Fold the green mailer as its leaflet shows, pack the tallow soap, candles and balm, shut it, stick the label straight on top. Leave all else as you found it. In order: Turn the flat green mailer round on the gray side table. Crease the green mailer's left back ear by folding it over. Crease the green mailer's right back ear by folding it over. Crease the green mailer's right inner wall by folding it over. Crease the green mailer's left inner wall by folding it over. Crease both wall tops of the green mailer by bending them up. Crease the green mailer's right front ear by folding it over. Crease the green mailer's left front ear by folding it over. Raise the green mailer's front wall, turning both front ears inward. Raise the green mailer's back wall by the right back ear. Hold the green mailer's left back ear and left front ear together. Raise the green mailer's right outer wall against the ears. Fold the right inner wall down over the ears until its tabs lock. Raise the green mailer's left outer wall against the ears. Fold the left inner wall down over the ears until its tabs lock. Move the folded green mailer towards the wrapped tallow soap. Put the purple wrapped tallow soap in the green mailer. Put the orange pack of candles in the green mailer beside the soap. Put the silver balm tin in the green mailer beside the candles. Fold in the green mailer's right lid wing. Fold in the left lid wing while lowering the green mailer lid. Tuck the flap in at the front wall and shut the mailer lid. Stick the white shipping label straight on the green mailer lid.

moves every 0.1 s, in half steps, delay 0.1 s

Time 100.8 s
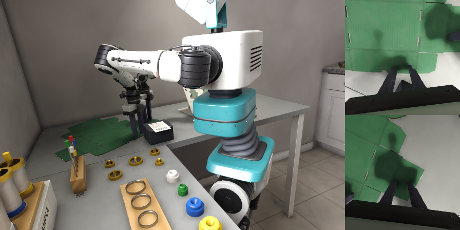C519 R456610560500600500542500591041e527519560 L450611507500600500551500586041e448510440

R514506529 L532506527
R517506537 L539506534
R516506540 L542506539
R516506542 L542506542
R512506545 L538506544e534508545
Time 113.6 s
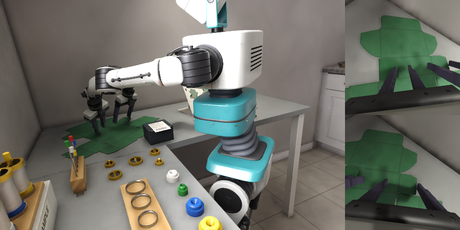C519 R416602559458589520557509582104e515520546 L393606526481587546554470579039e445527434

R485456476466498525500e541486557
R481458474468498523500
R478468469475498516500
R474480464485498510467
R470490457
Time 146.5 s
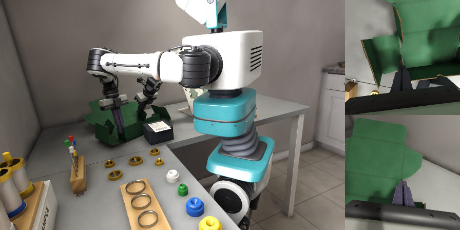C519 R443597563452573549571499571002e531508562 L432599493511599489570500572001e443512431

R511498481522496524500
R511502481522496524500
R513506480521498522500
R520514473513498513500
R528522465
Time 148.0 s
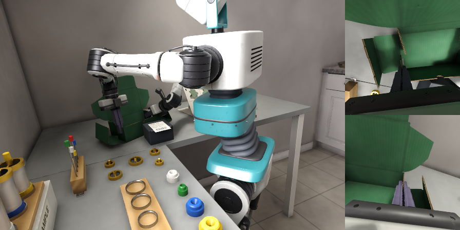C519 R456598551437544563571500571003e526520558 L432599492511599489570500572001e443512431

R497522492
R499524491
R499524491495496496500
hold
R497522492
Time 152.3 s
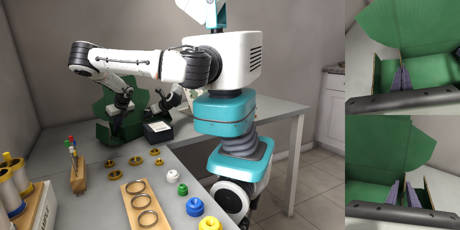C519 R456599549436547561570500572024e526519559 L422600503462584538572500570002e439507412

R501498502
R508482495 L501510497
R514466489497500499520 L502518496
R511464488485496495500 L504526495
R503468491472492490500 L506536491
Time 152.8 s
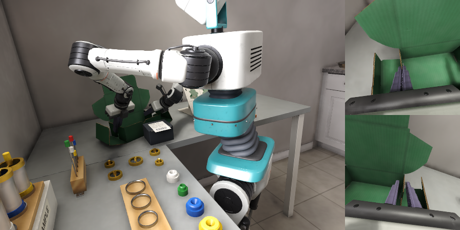C519 R458594548437549560569501572024e527516560 L422600503462584539572500570002e439507412

R502470492468490487500 L507544488
R501468490465490487530 L508550487
R500468488465490487500 L508552487
R501468487465490487516
R503468491465490487500
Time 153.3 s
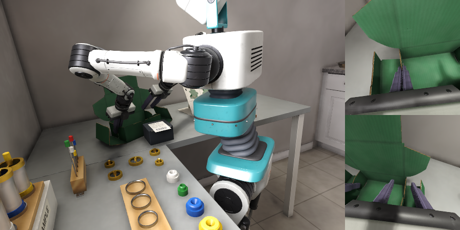C519 R459584544440573533563518575076e547501571 L422602503461583540572500570002e438509412

R506464494464492488500
R512468500464492488500
R518474505466490488540
R524482511466490488540
R527488516465490487531
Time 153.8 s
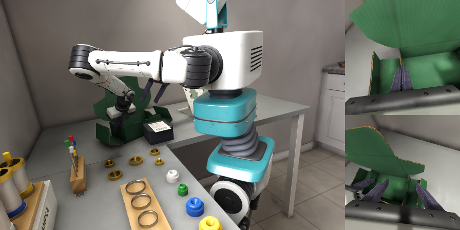C519 R463576544446584504560534572108e561497575 L422602503461583540572500569002e438509412

R528498518465490487500
R530508516465490487500
R527518516465490487500
R522530512466490488500
R518552510475492490500
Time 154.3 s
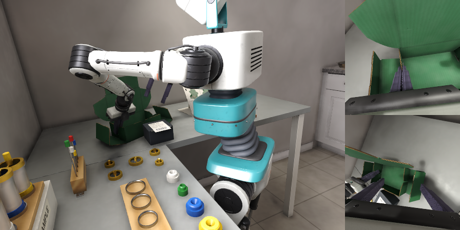C519 R472578549458585468559552562128e573507579 L422602503461583540572500569002e438509412

R513576508484496494500
R498594497e479532501
R483596485
R484560486
R495522496
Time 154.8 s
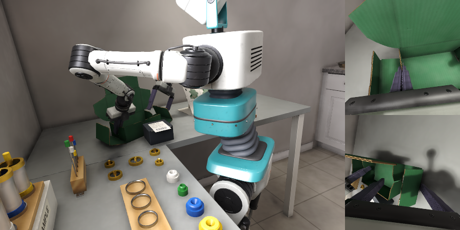C519 R472598547462584461559555560128e568516579 L422602503461583540572500569002e438509412

hold
hold
R495502492500502500500 L505526490
R491502482499504498500 L505520490
R491488482 L505518490
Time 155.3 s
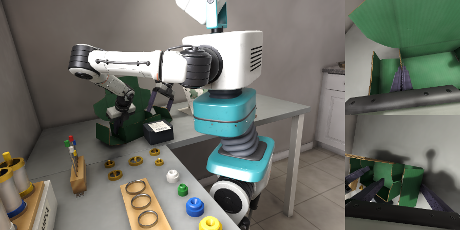C519 R471599546461584462560555559128e568516579 L422602503461583540572500569002e438509412

R489470486
R485462488498500504500
R484462486494500506500
R482460483490500511500
R477460479489500512500
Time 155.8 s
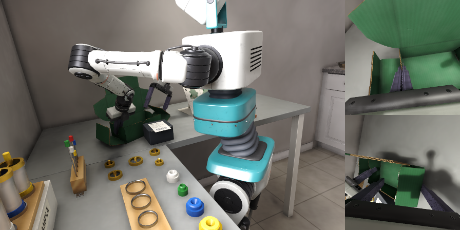C519 R468590542459582460559558557128e567513579 L422602502462584539572500569002e438509411

R476466477489500512500
R476474477490500511472
R478486481491500508500
R480498484493500507460
R486512490498500504460e490504499
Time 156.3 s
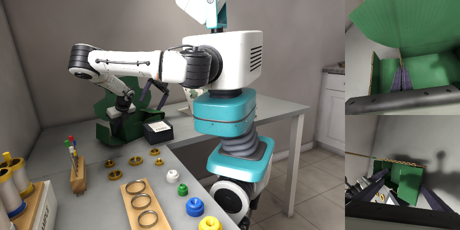C519 R462583536451574453553568551123e568515579 L422602502462584539572500569002e438509411

R496522498502500499460e489496498
R506528506508500490466e483490496
R510528508512500485500e481488496
R503518505510500489500e483488496 L505516497498500497500
Re492496498
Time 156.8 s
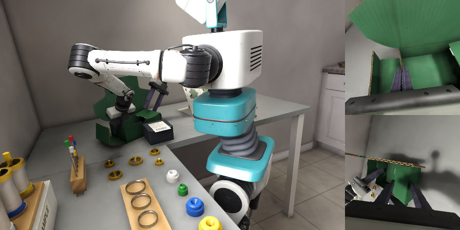C519 R463589537457580458557560556056e563513578 L422602502462584539572500569002e438508411

hold
hold
R500504493509496496500
R501508487520492490500
R500510486523490488500
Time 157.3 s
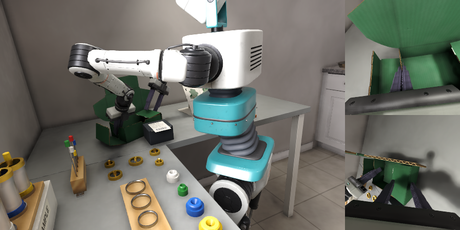C519 R463590536461584463558554561056e560510577 L422602502462584539572500569002e438508411

R499508491524488489500
R497508499524482489500
R495508503523474492500
R494506506523472495500
R495506508521470496500e469484482
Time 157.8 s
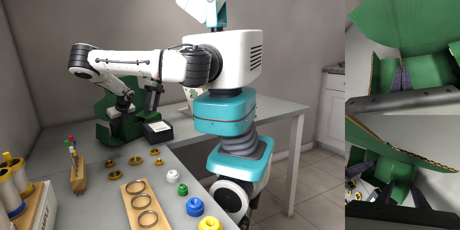C519 R463592535473593476550535580056e550505573 L422602502462584539572500570002e438508411

R494506509519470497500
R497506509519468497500
R499508510519466497500
R499510510518466495500
R499512510517466496500
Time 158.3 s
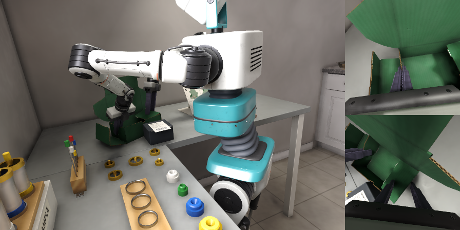C519 R463592537482597487525518595057e543502569 L422602502462584539571500570002e438509411

R500512512518464498500
R500512512518464498500
R502510511518464498500
R502510511519466497500
R503510508521468496500e479486483
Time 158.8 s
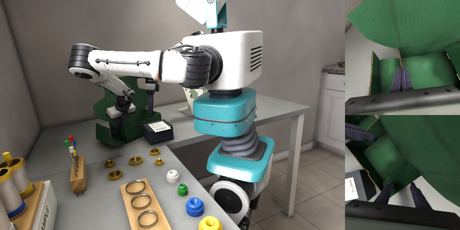C519 R464594540487599498495502600057e539501566 L422602502462584538571500570002e438509411

R502510506527476497500
R502506503533486500500
R502506503536496500500
R503508501537500498500
R504508500538500497500
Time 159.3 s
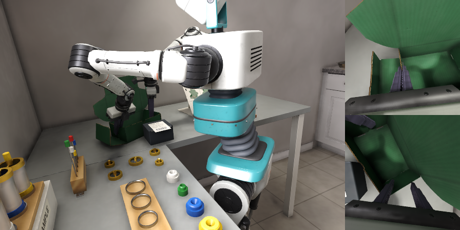C519 R464594541489596527486472595059e529494556 L423602502462584538571500570002e438508412

R504506500541496497500
R503506498539490498500
R502508496536482500500e465510461
R501510497526474500500e481514481
R502510499518472498500
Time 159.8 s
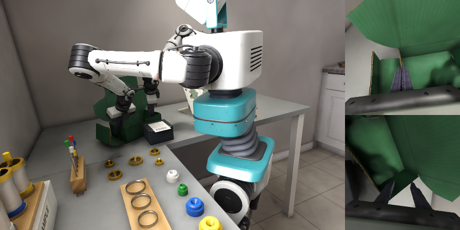C519 R464593539484583554481444581057e520493545 L423602502462584538571500570002e438508412

R503508501508480497500
hold
R504506507501498497500
hold
R504508507
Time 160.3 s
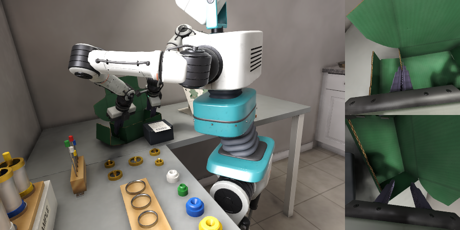C519 R463593538478580556472439575056e519493543 L423602502462584539571500570002e438508412

R504512507
R504516507
R507518507501494497500
R507518507498484497500
R510520508497480495500e517512530
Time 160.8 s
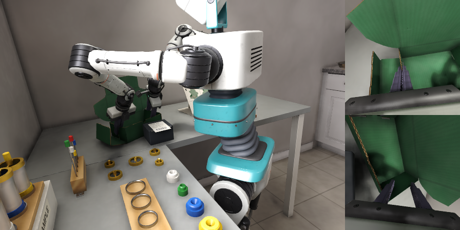C519 R463593538475579556470438573057e519493543 L423602502462584538571500570002e438509412

R511522510498480494500e519522537
R512522511498482494500e519518533
R513524513498482494500
R513526513499486491500
R513530513499492491500
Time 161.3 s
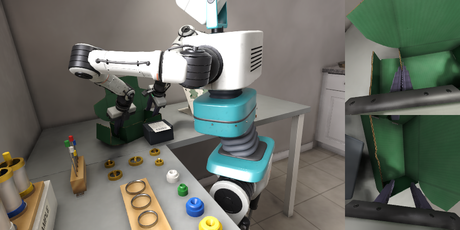C519 R463594538464578551460438567057e523494550 L423602502462584538571500570002e438509412

R511536514499494491500
R511540517499494491500
R510544515
R508548516
R505550516
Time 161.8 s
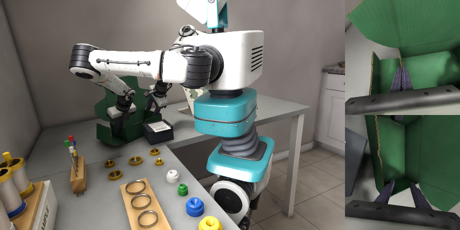C519 R463594538462577551457436564057e524494550 L423602502462584538571500570002e438509412

R504554514
hold
hold
hold
R504550514490502492503
hold
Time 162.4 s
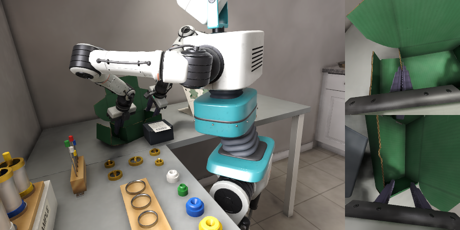C519 R463594539462576553456435562056e523495549 L423602502462584538571500570002e438509412

R504540509491500494500
R500522504496500498500
R498508501497500499500
R498498501497500499500
R499494503496506498500
R502496506495520496500
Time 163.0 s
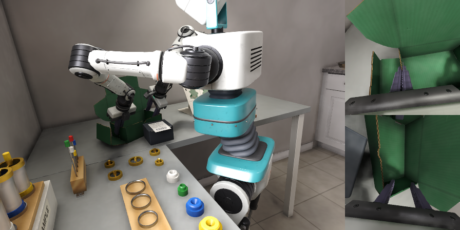C519 R463594539462576553456435562059e523494549 L423602502462584539572500570002e438509412

R504500509492528495500
R504504509492530495500
R503504508495524496500
R500508504
hold
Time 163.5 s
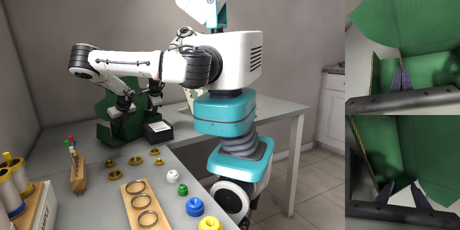C519 R464593540477580556470440574059e521495548 L423602502462584539572500570002e438508412

R499506503
hold
hold
R500508504
R503512505
R504514507500494500500
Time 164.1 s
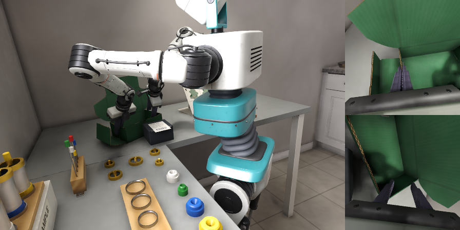C519 R464594540477580556470440574059e521496548 L423602502462584539572500570002e438509412

R504516507499488498500
R505516508500486496500
R505516508500484496500
R507518510500484496500
R509520511500484496500
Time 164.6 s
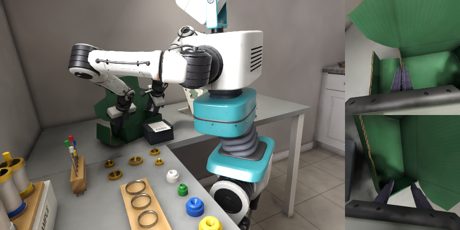C519 R464594540468579552462439570060e524494551 L423602502462584539572500570002e438509412

R510522512501488494500
R511526514502492492500
R511532517502494492500
R509538518502494492500
R508540516
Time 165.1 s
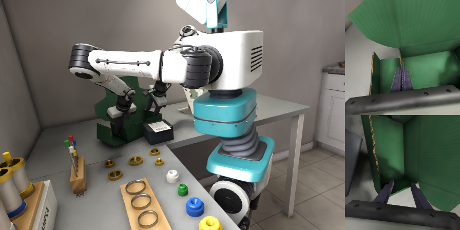C519 R463594540463578550458438566060e525495552 L424602502462584539571500570002e438509412

R508542516
R507546515
R504548514
R504548514
hold
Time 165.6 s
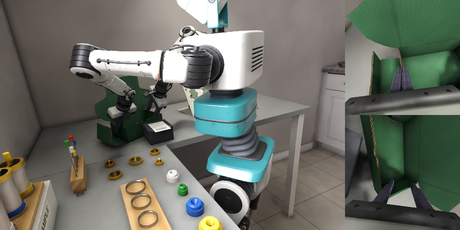C519 R463595540462577552459436565061e524495551 L424602502462584538571500570002e438509412

hold
R504548514494498487503
hold
R502538511495498492500
R500518504498498497500
R500504500499500498500
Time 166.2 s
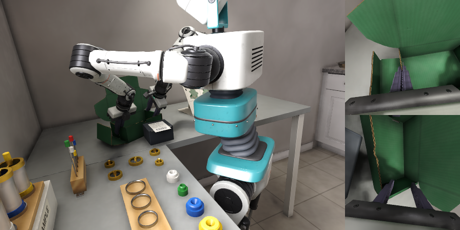C519 R463595540463576553459435564060e523495551 L424602502462584538571500570002e438509412

R502494499500500500500
R500488500499504498500
R502492503497516495500
R504496502496524493500
R506498501496528493500
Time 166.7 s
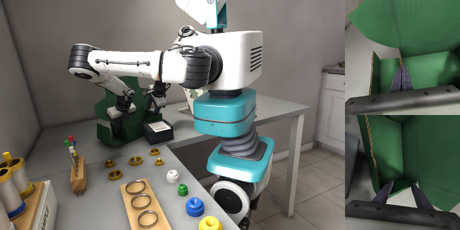C519 R463593540467577554462437568064e523494550 L423602502463584540572499569002e438509411

R504502500497522495500
R502510499
R500512500
hold
hold
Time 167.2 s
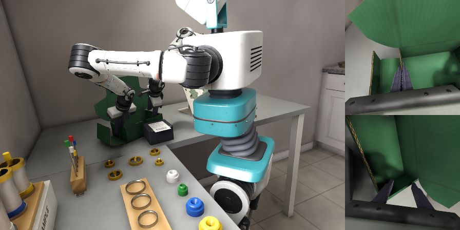C519 R465594540477580556471440574064e521496548 L424602502463584539572500569002e438508411

hold
R499506503
R500510504
R503510505501496497500
R503510505501492497500
R503510505499490498500
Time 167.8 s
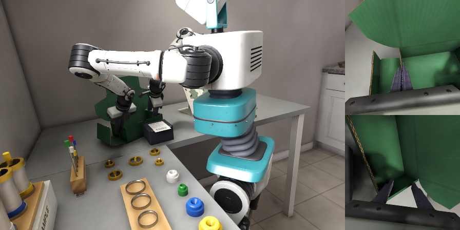C519 R465595540476580556470439574064e521496548 L424602502463584539572500569002e438508412

R504512507499488498500
R505512508501488497500
R507514507501490494500
R508516509501492494500
R509520511501494494500
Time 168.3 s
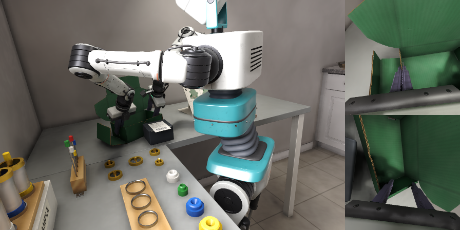C519 R464595540470579553464439571065e523495550 L423602502463584539572500569002e438508412

R509526513501494494500
R507532515503494493500
R507534515
R506538513
R506540513
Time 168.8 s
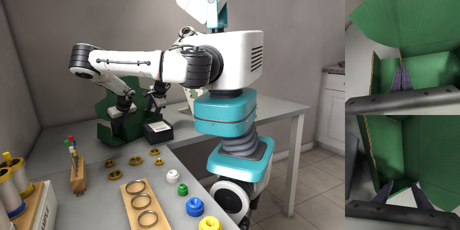C519 R464595540466578552462438569065e523496551 L424602502462584539572500570002e438509412

R503544512
hold
hold
hold
hold
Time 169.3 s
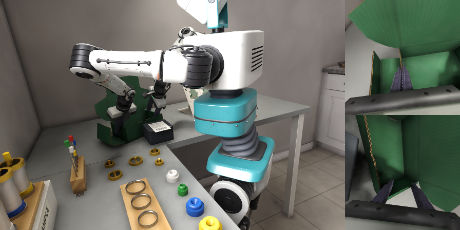C519 R464595540467577554463437568065e523496550 L424602502462584539572500570002e438509412

R503546512
R501548513e500532514
hold
hold
R504548514
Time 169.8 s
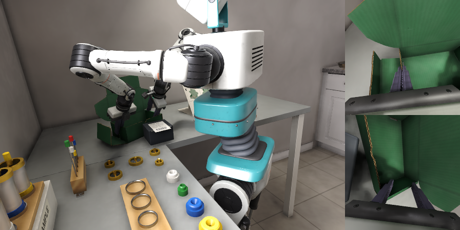C519 R464595540466577554463436567065e523498551 L424602502462584539572500570002e438509412

hold
R503546512
R500530507497498495500
R497510499499500498504
R497484499499500498500
R496460498499500498500
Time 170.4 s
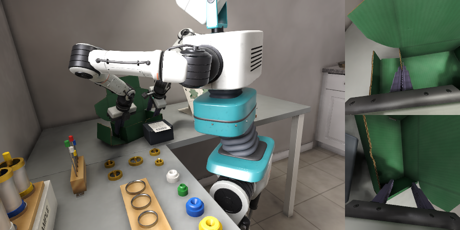C519 R464595540466577555463436568064e522497551 L424602502462584539572500569002e438508412

R499458498493510500500 L494516494
R502474499486522500500
R501484502484528501500
R502490499482530502500
R502492499482532502500
